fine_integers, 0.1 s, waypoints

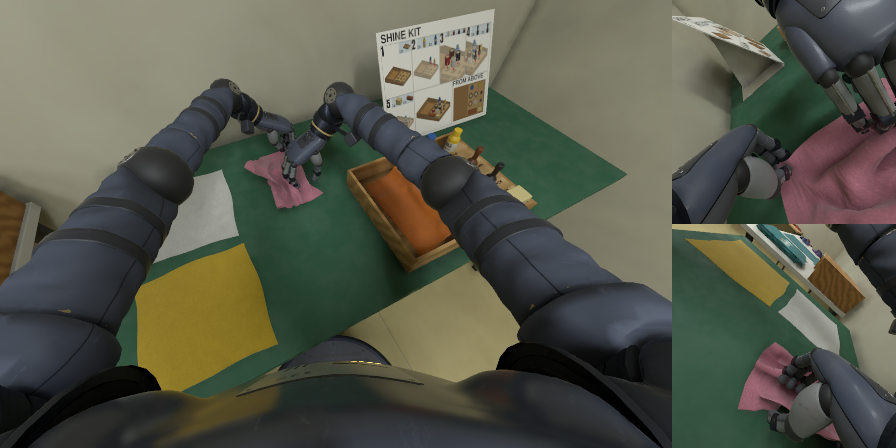R 585 57 31, -1 3 -100, -39 92 3, 38, tips 15 21 124, 21 73 125, 4 73 125, -13 74 122, -28 76 109. L 722 125 15, 0 -1 -100, -37 93 -1, 0, tips 16 -49 120, 23 -58 126, 4 -55 125, -13 -49 122, -27 -52 110. Base. Head -3 57. Camera 119 -3 525, 54 -3 -84, -5 -100 0
58482,5704,3061,6253,-30726,-455,3771,1512,2057,12425,2097,7310,12530,427,7347,12532,-1286,7402,12207,-2759,7595,10932,72249,12473,1530,-5966,30824,-212,0,1610,-4939,12046,2306,-5834,12644,427,-5452,12517,-1276,-4904,12189,-2744,-5151,10950,0,0,0,-512,10017

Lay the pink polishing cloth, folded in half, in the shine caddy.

58508,5713,2142,6242,-30733,-446,3774,1515,2056,12441,2097,7331,12533,428,7367,12526,-1288,7482,12202,-2750,7637,10933,72252,12461,1359,-5972,30820,-201,0,2138,-7939,9995,1945,-3208,11346,493,-4236,11885,-1276,-4896,12190,-2726,-5217,10949,-1,0,0,-697,9830
